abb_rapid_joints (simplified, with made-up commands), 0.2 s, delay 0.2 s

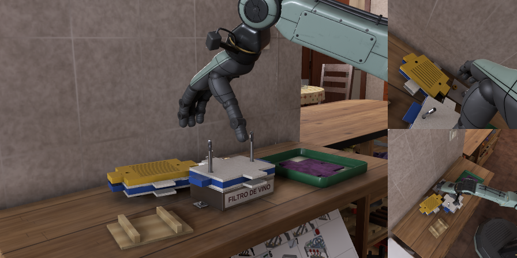R joints -52 15 98 -19 -81 30, 479 431 131, 0 1 -100, 94 33 0, 115, tips 19 -34 136, 28 145 135, 5 146 136, -17 146 132. Torso joints 749. Camera -241 657 286, 95 -25 -19, -26 -96 -3
MoveAbsJ [-51.9,15.1,98.2,-19.0,-81.3,30.2], v10, fine, tool0;
g_MoveTo 115.2;
Set_thumb [19.0,-33.9,135.9];
Set_index [27.6,145.3,135.1];
Set_middle [5.5,145.7,136.0];
Set_ring [-16.8,146.1,132.3];
Set_torso [748.7];

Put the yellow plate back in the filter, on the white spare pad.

MoveAbsJ [-54.8,27.0,78.9,-24.4,-77.6,41.1], v400, fine, tool0;
g_MoveTo 114.7;
Set_thumb [19.0,-34.1,135.8];
Set_index [27.6,145.4,134.9];
Set_middle [5.5,146.0,135.7];
Set_ring [-16.7,145.4,132.6];
